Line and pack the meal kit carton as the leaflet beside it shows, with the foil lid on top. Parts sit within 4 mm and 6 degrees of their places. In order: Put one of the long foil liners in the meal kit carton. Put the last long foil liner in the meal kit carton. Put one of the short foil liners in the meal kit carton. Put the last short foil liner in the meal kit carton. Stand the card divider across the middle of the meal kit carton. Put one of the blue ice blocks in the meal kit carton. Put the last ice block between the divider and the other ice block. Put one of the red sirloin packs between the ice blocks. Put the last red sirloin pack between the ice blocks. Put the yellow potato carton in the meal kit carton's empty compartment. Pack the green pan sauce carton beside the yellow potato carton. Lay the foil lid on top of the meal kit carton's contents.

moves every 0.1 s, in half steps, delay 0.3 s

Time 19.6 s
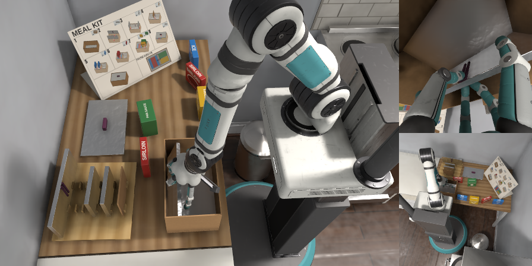C556 R495746371469594517405470495016t500484646i589471645m510513646r490513646l402468642e534588369

Rt500508496m499495498r501493497l499499499
Rt500502499m500499499r500498499l499500500
Rt500499500m500501500r500501500
Rm501501500r499501500
hold
Rt500499500m501501500r499501500l501500501
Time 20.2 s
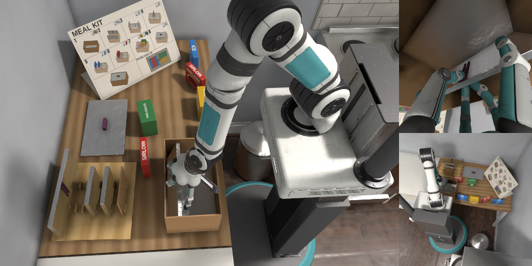C556 R495747371469594517405470495018t500483647i589471645m510514646r490514646l403469642e534588369

Rt500497500i502499499m502502500r498502500l500500501
Rt500496499r497502500
Ri503499499r498501500l498499499
Rt500499500i508498496r499501500l494498496
R501496502501500504500i513496493
R501488504499500516500i513496492m501501501l494498495
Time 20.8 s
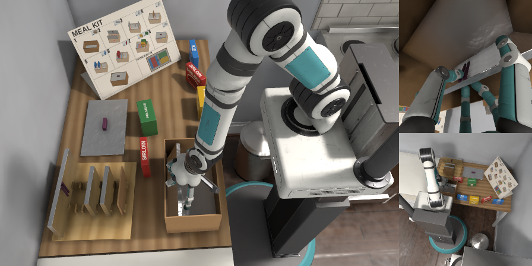C556 R495747371469594517405470495023t500480647i589471645m511516646r489516646l402468641e534588369

R497482503498500527500i512496491r500501500l496498496
R496482501497500522500i509497493l490497492
R496486501498500514500i507497494l489496491
R498492501500500508500i505498496l491497492
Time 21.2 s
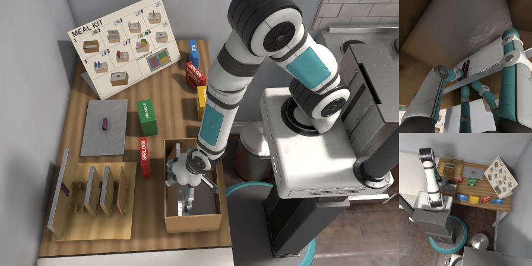C556 R495746371464592517407464495026t500478646i602467638m512517646r487517646l398467639e535588369

Rl496499496
Rl497499497
hold
hold
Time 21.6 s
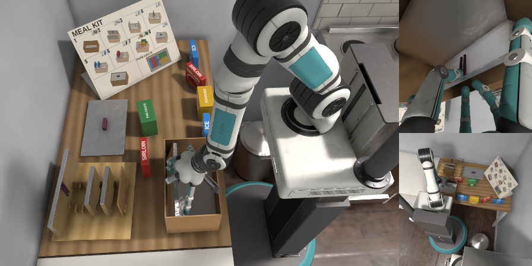C556 R493743371453587516412453496027t500478647i611464630m513517647r487517646l390464632e536588368

R501496502m500499500
R499494502t500504500m497497500r502497500
R497494503t500508500m495494500r504495500
R495496503t500510500m494492500r506492500
R494498500t500505500m497495500r503496500
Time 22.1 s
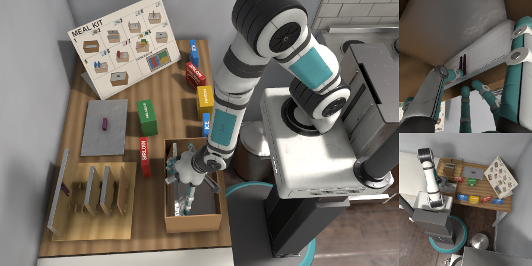C556 R493743371453587516412453496027t500478647i612463630m513517647r487518646l387463629e536587368

R496498501t500504500m497496500r503496500
R495498503t500502499m498498499r501499499
R495496503t500506497i498501502m496495497r503496498l503501503
R498496501t500501500i500500499m499499499r502498500l500500501
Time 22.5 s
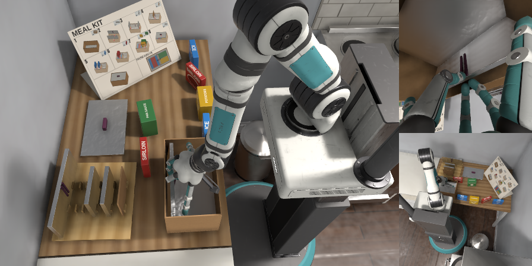C556 R492742371453587516412453496011t500487647i612463629m508511647r492512647l387463629e536587368

R499496502t500502499i499500500m498497498r502498499l501500501
R499496502t500505497i496501503m496495497r504496497l502501502
R499492502t500499501i502500499m500501500r501500500l499500499
R499476504500500494500t500497502i502500499m500502501
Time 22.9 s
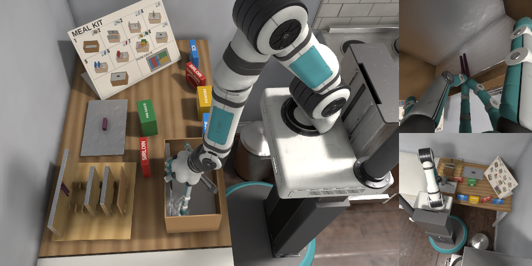C556 R490742371453587516412453496004t500492645i611464631m506508646r493509646l388464630e536587369

R501462504502500488500
R505460504500500487500
R506464502499500489500
R504466501501500490500
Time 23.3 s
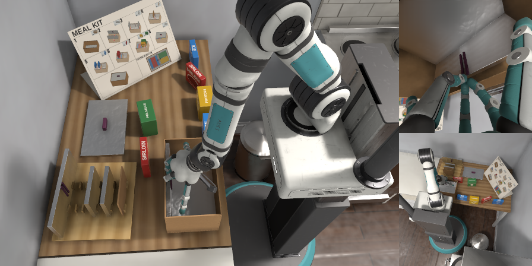C556 R490740371454587516411454496003t500492645i612464630m507507646r493508646l389464631e539585370

R504476501500500492500
hold
R501498502
hold
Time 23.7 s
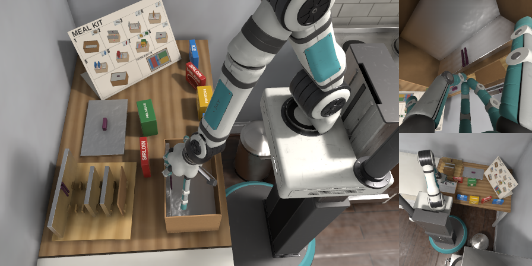C556 R491732371462591516408462496006t500490646i613464630m507508647r493509647l389464631e547579375

hold
R475500501499500498500t500498500m500501500r500501500
R448502499495500494500t500495500m502504500r498503500
R435506499494500492500t500492500m504507500r496506500
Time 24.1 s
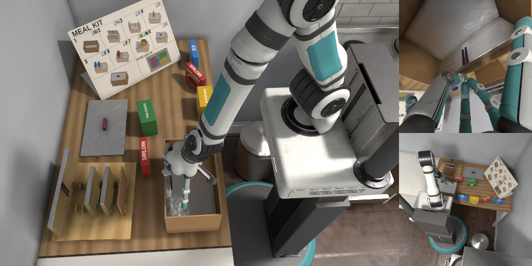C556 R491730371464592516407464496006t500490646i613464630m507508647r493509647l389464631e549578376

R432504498494498492500t500490500m506509500r495508500
R434502499494498492500t500489500m507510500r494510500
R434502499494500492500t500489500m507510500r493510500
R429502499492500491500
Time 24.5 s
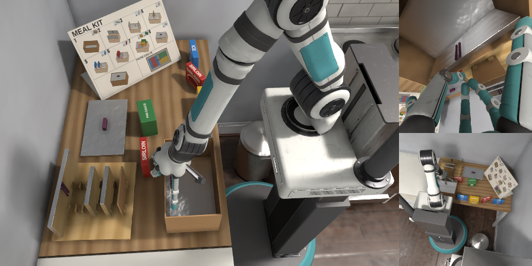C556 R481731370468594514405468497013t500485646i613464630m509511646r491511646l389464631e543581376

R421504499492498491500
R413504499492498491500
R401506495491498489500
R392506497491498489500
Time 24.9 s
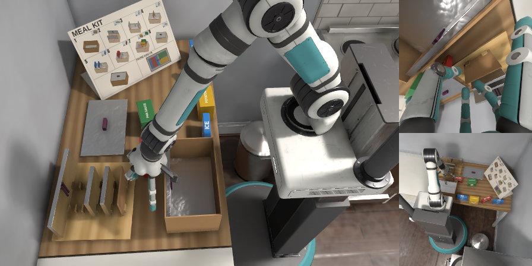C556 R465732369474596509403474498039t500472646i613464630m516522646r484522646l389464631e535586378

R387506495489498488500
R389506495489498488500
R397506496491498489500
R405504496492500491500
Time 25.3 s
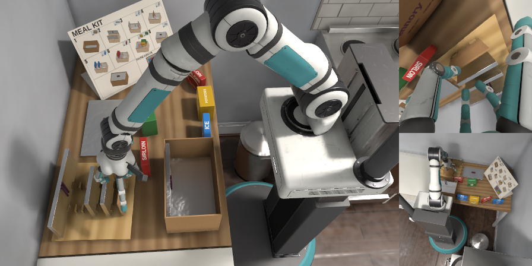C556 R443734368483598503402483498042t500471646i613464630m517524646r483524646l389464631e522597379

R415502497492500491500
R425502498494500494500
R432502498494500494500
R440500498495498496500
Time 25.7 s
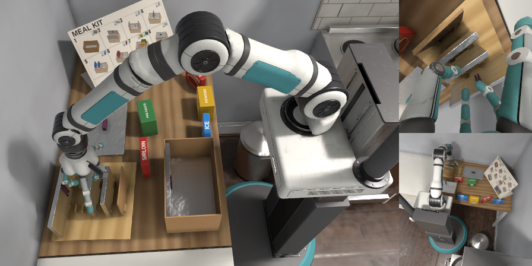C556 R420736366493600496400492498042t500471646i613464630m517524646r483524646l389464631e508615380

R454500501495498496500
R470498501
R483498501
hold
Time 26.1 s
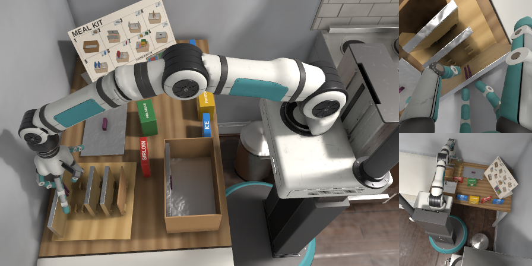C556 R405737365499600491400499497042t500471646i613464630m517524646r483524646l389464631e500636381

hold
R503498503
hold
hold
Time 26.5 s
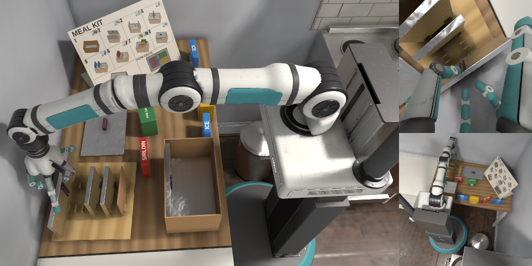C556 R400737364500599490400500497042t500471646i613464630m517524646r483524646l389464631e498647382

R503512503498500499500t500502500m499498500r501498500
R504526501t500505500m497497500r503496500
R504532501m497497500
R504530501t500505500m497496500r503496500
R504524501t500504500m497496500r503496500
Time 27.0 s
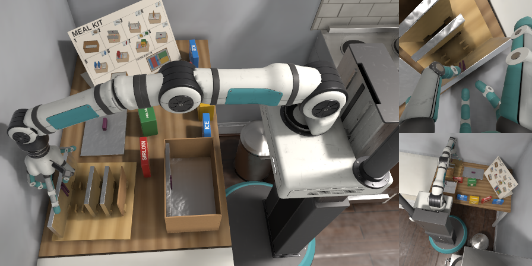C556 R400738364500599489400500497042t500471646i613464630m517523646r483523646l389464631e497648382

R503514503t500504500m497496500r503496500
R503504503t500504500m497496500r503496500
Rt500504500m497496500r503496500
Rt500505500m497496500r503496500
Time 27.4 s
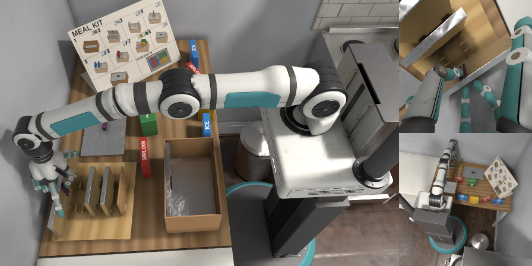C556 R400746364500599489400500497030t500477646i613464630m514519647r486519647l389464631e497654382

Rt500505500m497496500r503496500
Rt500499500m498497500r500499500
Rt500504497i499500501m498496497r503496497l499499499
Rt500509494i496501503m496494495r505493495l502500502
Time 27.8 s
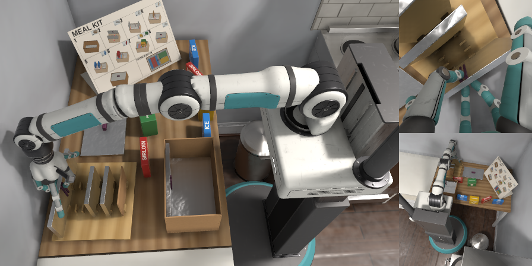C556 R400746364500599489400500497021t500482647i613464630m511515647r489515647l389464631e497654382

Rt500513493i494502505m495492494r506491494l505502504
Ri494502505l507503506
Ri494502505m496493496l506502505
Ri494502505r504491495l506502505
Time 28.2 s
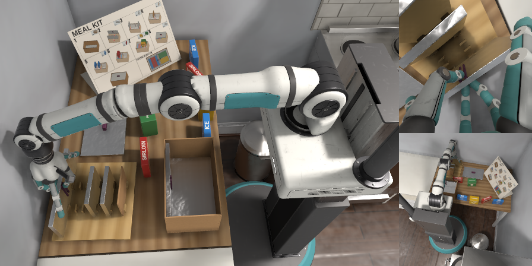C556 R400747364500599489400500497017t500483646i611464631m509513646r491513646l389464631e497654382

Ri494502504l506502504
Ri494502504m497492496
Ri493502504
Ri493502504l505501503
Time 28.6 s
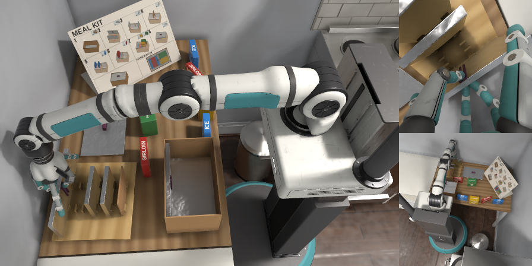C556 R400746364500599489400500497016t500484646i604466637m508513646r491513646l396466637e497654382

R504492501i494502504l506502503
R504468501i494502503r503491495
R503440503
R510412503500496500500i498501501l504501502
